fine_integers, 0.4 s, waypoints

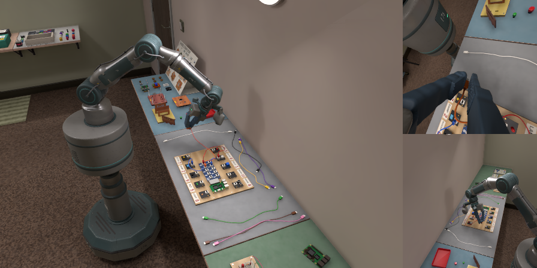R 352 -383 151, -28 49 -82, 85 -28 -45, 9. Base. Camera -499 -1428 1063, 54 60 -58, 73 -68 -3
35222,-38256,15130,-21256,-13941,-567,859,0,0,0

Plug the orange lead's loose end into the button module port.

32603,-40822,16143,-25075,-10009,2022,700,-1,13,2
